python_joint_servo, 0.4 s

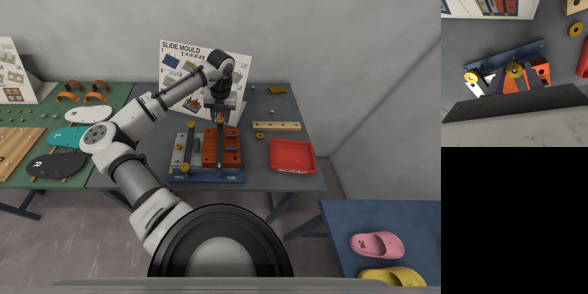R joints -52 84 81 106 -86 -100 133, 732 2 107, 1 1 -100, -11 -99 -1, 43. Torso joints 642. Base. Head 0 54. Camera 243 0 604, 58 0 -81, 0 -100 0
arm.servo_j([-0.909, 1.461, 1.415, 1.845, -1.494, -1.752, 2.327])
arm.gripper.move(0.043)
torso.move(0.642)
base.move(0.000, 0.000, 0.000)
head.move(0.001, 0.949)

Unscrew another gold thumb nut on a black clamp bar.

arm.servo_j([-0.909, 1.459, 1.413, 1.843, -1.496, -1.754, 2.643])
arm.gripper.move(0.003)
head.move(-0.001, 0.948)
